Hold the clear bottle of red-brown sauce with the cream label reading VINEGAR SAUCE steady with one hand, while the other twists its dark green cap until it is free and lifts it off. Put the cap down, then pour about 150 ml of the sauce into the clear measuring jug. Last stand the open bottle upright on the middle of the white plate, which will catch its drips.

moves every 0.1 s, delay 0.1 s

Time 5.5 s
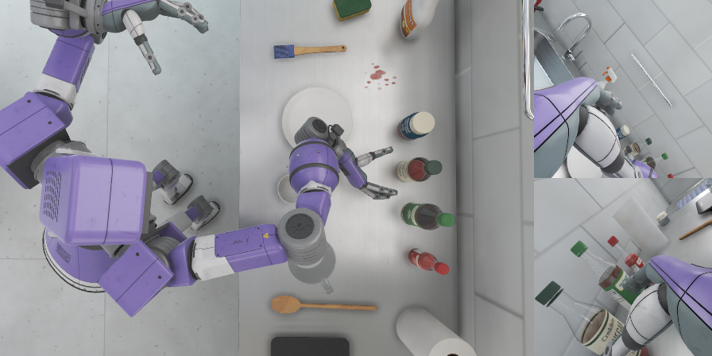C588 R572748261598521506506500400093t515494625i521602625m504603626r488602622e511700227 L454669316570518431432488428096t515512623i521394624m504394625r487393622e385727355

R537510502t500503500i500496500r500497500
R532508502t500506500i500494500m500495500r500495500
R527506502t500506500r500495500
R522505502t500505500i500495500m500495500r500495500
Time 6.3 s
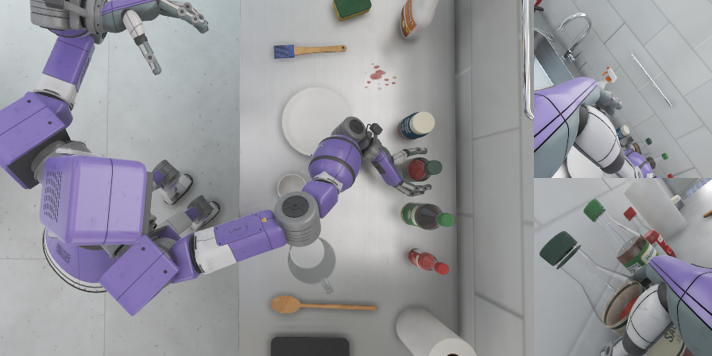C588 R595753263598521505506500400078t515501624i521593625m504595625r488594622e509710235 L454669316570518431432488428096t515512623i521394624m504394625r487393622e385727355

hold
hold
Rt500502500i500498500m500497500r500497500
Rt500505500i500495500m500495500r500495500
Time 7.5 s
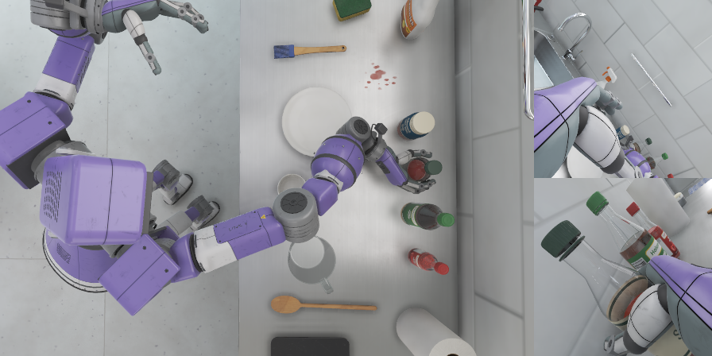C588 R597754263598521506506500400053t515512624i521580625m504581625r488581622e508711237 L454669316570518431432488428096t515512623i521394624m504394625r487393622e385727355

Rt500504500i500495500m500495500r500495500
Rt500504500i500495500m500495500r500495500
Rt500504500i500495500m500495500r500495500
Rt500504500i501500500m500495500r500495500
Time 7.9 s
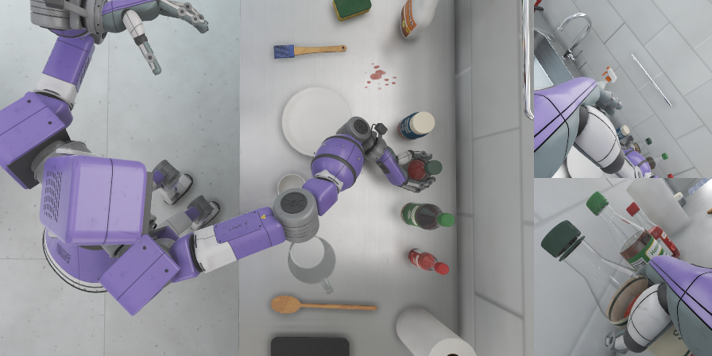C588 R597754263598521506506500400043t515516624i521574625m504575625r488575622e508711237 L454669316570518431432488428096t515512623i521394624m504394625r487393622e385727355

Rt500499500i500501500m500495500r500495500
Rm500495500r500495500
Rm500495500r500495500
Rm500495500r500499500
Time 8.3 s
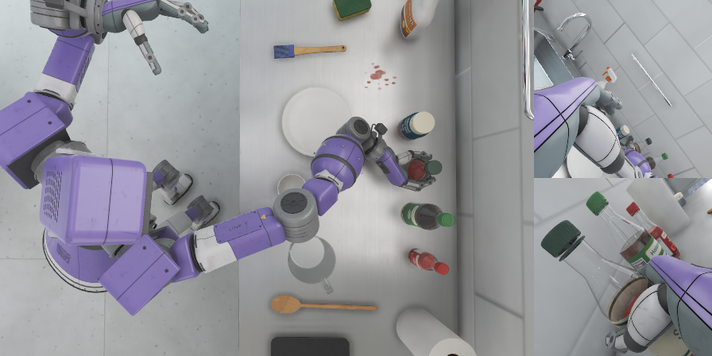C588 R597754263598521506506500400040t515516624i521575625m504569625r488570622e508711237 L454669316570518431432488428096t515512623i521394624m504394625r487393622e385727355

Rm500495500r500501500
Rm500495500
Rm500495500
Rm500495500
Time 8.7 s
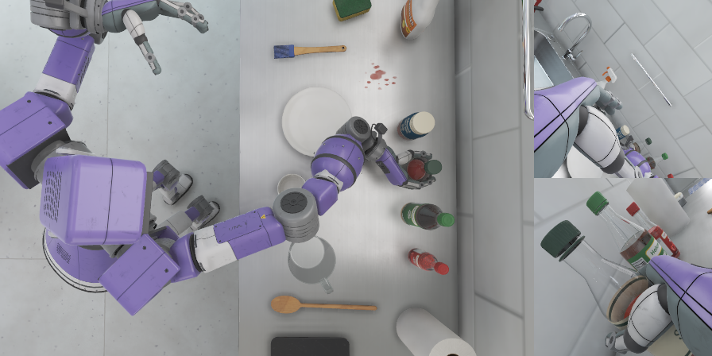C588 R597754263598521506506500400038t515516624i521574625m504563625r488570622e508711237 L454669316570518431432488428096t515512623i521394624m504394625r487393622e385727355

Rm500495500
Rt500509499i500496499m500498499r500498499
Rt502526495i500487498m500495497r500496499
Rt503540488i500479495m500491495r500495499
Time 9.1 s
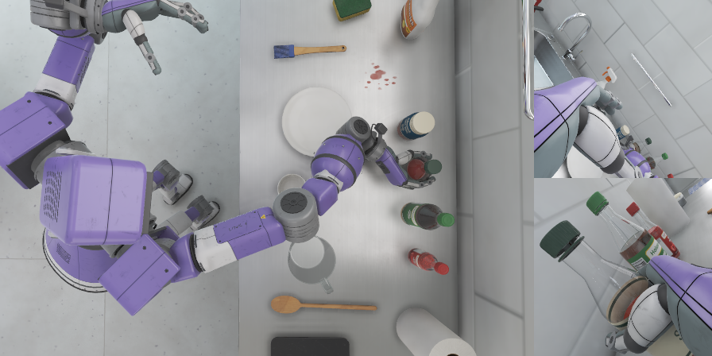C588 R597754263598521506506500400029t516521624i521571625m504560625r488569621e508711237 L454669316570518431432488428096t515512623i521394624m504394625r487393622e385727355

Rt503538486i499480494m500487494r500494499
Rt503532488m501487494r500493498
Rt502528490r501492498
Ri500486497
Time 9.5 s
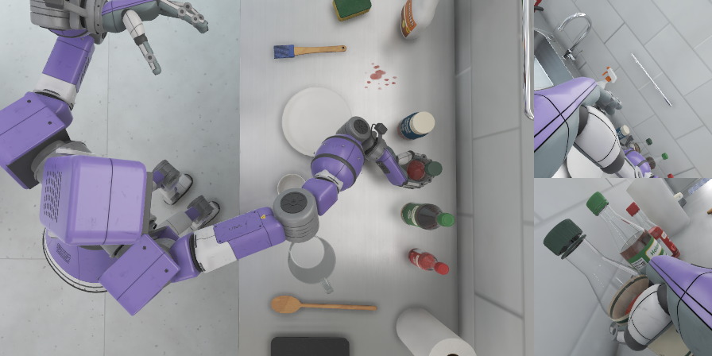C588 R597754263598521506506500400017t516529621i520565622m505557623r487566621e508711237 L454669316570518431432488428096t515512623i521394624m504394625r487393622e385727355

Ri500487497
hold
hold
hold
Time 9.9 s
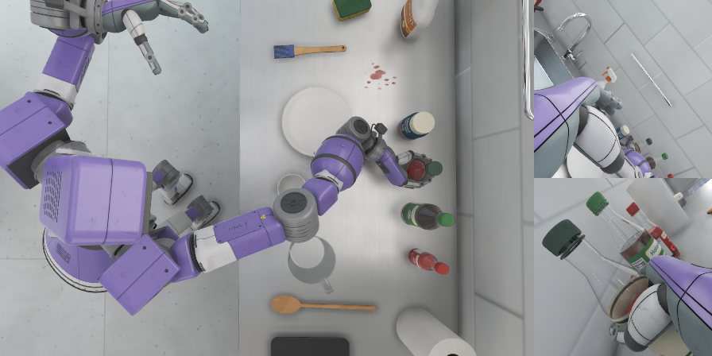C588 R597754263598521506506500400018t516528622i521565622m505556623r488565621e508711237 L454669316570518431432488428096t515512623i521394624m504394625r487393622e385727355

Lr500502500
Rt502530490m499491496r500493498 Li501500500m501500500r500520501
Li502500500m502500500r501552487
Lr502563458
